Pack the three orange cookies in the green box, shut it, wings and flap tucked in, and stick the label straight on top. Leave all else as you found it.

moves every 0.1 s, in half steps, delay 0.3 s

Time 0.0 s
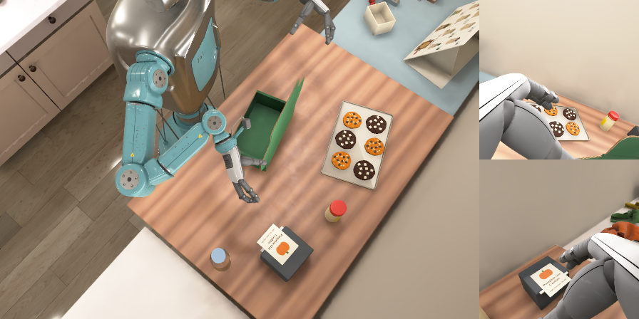C568 R507778345572567483478500403096t515488623i521606624m504606625e419767343 L550759461474547416404492526096t515512623i521394624m504394625e520795546

hold
R500496500 L500494500
R500484500e504512507 L498484501e500480507
R498468501e507516514 L498468501e496462512
R497454499e511512519 L498454501e495448511
R498446501e517508522 L498446501e500442507
R500448500e519504521 L500448500500500500500e499444506
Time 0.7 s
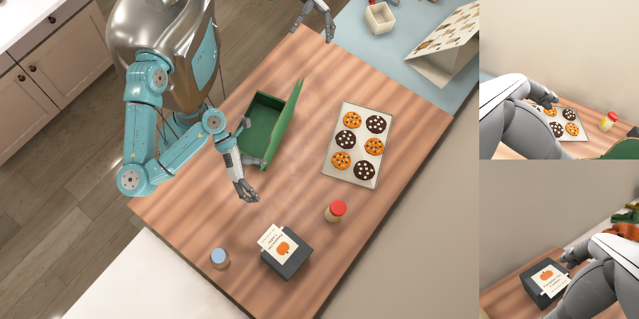C568 R507775345572567484478500403096t515488623i521606624m504606625e420768343 L550756461474547416404492526096t515512623i521394624m504394625e521793547

R502456499e513496520 L502456499e496450505
R502460499e509492521 L500460500e494454506
R500458500e512492521 L500458500e494454506
R500456500e514492522 L500456500e496452505
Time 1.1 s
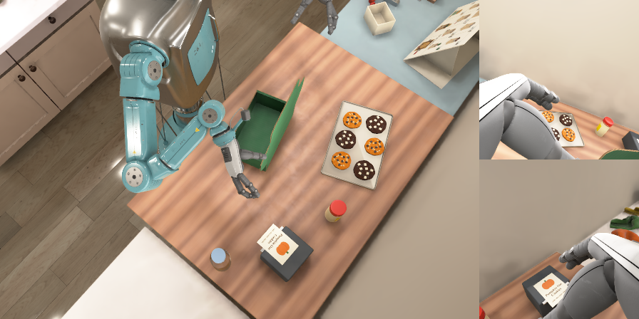C568 R507764345572567484478500402096t515488623i521606624m504606625e423769347 L550745461474547416404493526096t515512623i521394624m504394625e520781549

R501460502e513492523 L502460499e495454503
R500460500e516494528 L502460499e495454503
R500460500e519498533 L500460500e494454506
R502466499e519504540 L500466500e493458507
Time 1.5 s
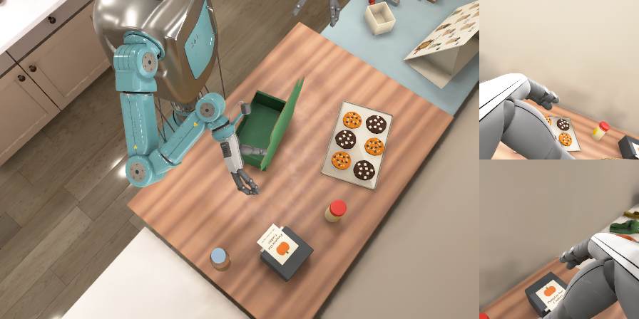C568 R507755345572567484478500402096t515488623i521606624m504606625e425767352 L550736461474547416404493526096t515512623i521394624m504394625e519771550

R503480501e518514545 L503480501e489468509
Re516520538
R500500500 L500500500
hold
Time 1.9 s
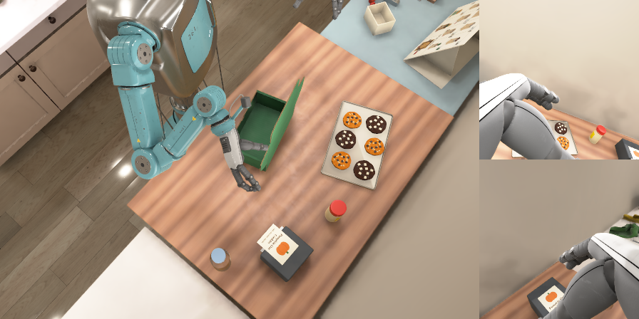C568 R507748345572567484478500403096t515488623i521606624m504606625e429767358 L550729461474547416404493526096t515512623i521394624m504394625e518762551

hold
hold
B500500498
B500500492
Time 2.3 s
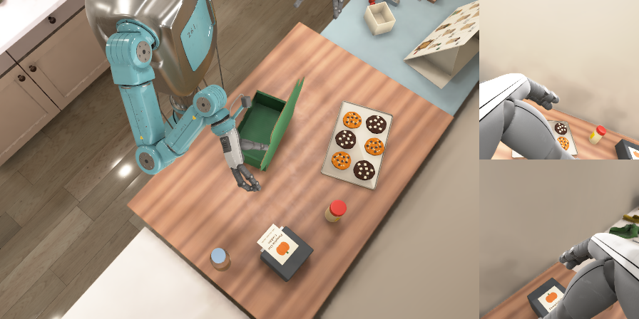C568 R507748345572567484478500403096t515488623i521606624m504606625e431770363 L550729461474547415404493526096t515512623i521394624m504394625e517760552

B500500483
B501501472
B501501461
B501501452
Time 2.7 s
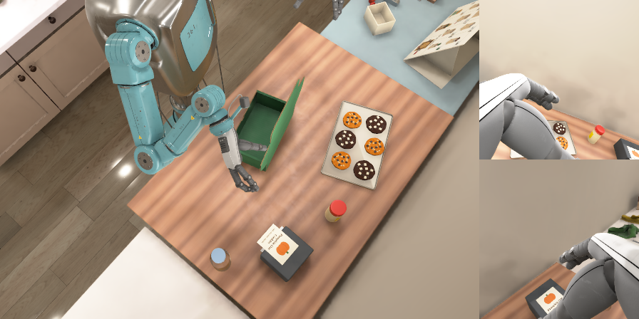C568 R505748344572567482476500403096t515488623i521606624m504606625e430769363 L550729459473547416404493527096t515512623i521394624m504394625e518760551

B501502444
B501502437
B501502430
B501502426
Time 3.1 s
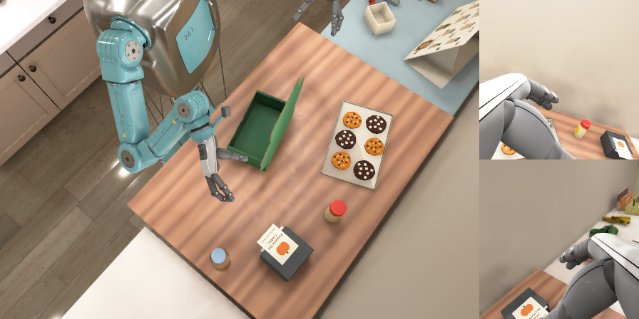C568 R488748336569567473464500407096t515488623i521606624m504606625e418769364 L547729445462547420408493539096t515512623i521394624m504394625e526760541

B502502423
B502502421
B502502420
B501501421
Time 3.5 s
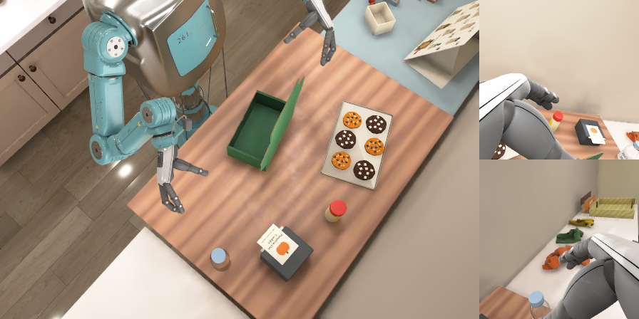C568 R458748328562567459445500416096t515488623i521606624m504606625e396769370 L538728422446547430419493558096t515512623i521394624m504394625e538760521

B501501424
B502502428
B502502433
B501502440
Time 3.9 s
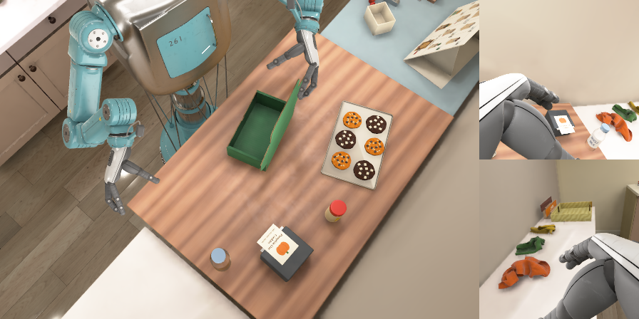C568 R422748327550567446427500432096t515488623i521606624m504606625e372769382 L523729398431547445435493575096t515512623i521394624m504394625e546760494

B501501448
B501501456
B501501465
B500501475
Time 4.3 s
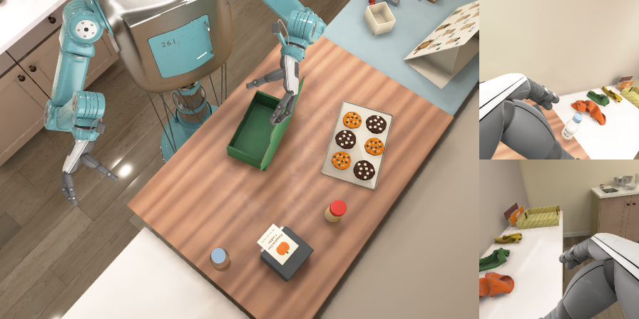C568 R394748332539567437415500447096t515488623i521606624m504606625e355769397 L507729382421547459451493587096t515512623i521394624m504394625e548760471

B500500486
hold
hold
hold
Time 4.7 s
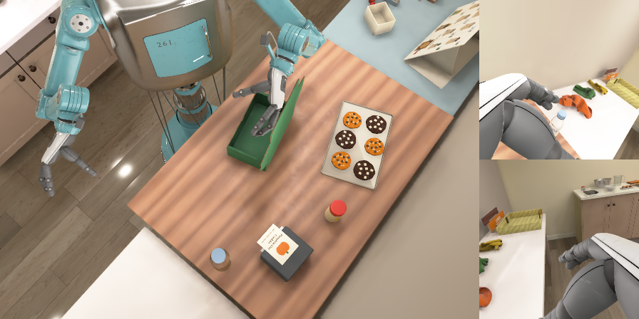C568 R381748336533567433410500456096t515488623i521606624m504606625e347769406 L498729376418547467459493591096t515512623i521394624m504394625e547760458

hold
hold
hold
hold
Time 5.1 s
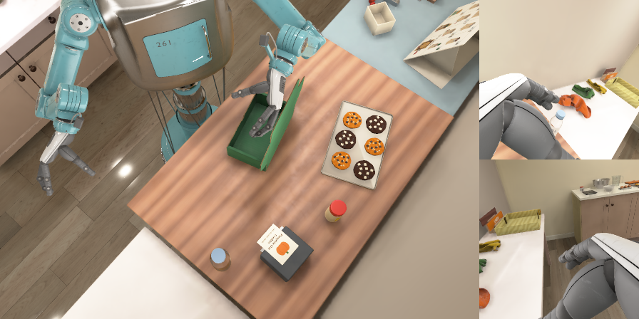C568 R380748336532567433410500456096t515488623i521606624m504606625e346769407 L497728375418547467459493591096t515512623i521394624m504394625e547760458

Li499500500m500513500
Li496500500m500539491
Li495500500m501557468
Li495500500m502547453
Lm502524459
hold
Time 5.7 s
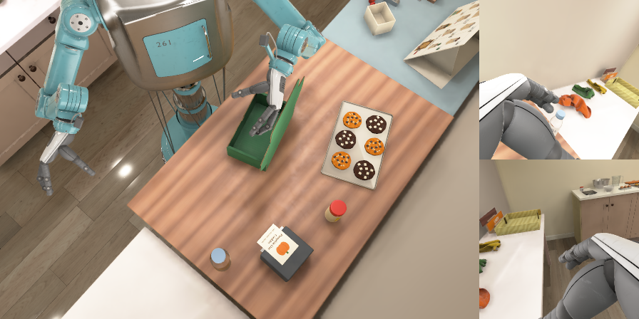C568 R380748336532567433410500456096t515488623i521606624m504606625e346769407 L497728375418547467459493591095t515512623i520394624m504410625e547760458

hold
hold
hold
hold
